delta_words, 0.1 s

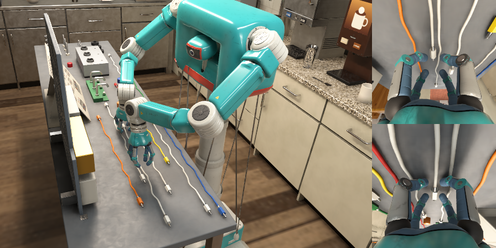R -232 866 1351, -9 97 21, -92 -16 36, 35, tips 0 -23 122, 24 0 122, 0 25 123, -25 0 123. L -116 809 1025, 10 97 -22, 38 17 91, 37, tips 0 25 123, 25 0 123, 0 -25 123, -25 0 123. Base. Camera 881, 3 52 85, 100 -6 0

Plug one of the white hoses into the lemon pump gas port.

R left 1 down 4 away 1 tipaway 0 close 6t500503501i497500501m500496500r504500500 L left 1 tipaway 0 close 1t500500500i500500500m500500500r500500500 B500500500
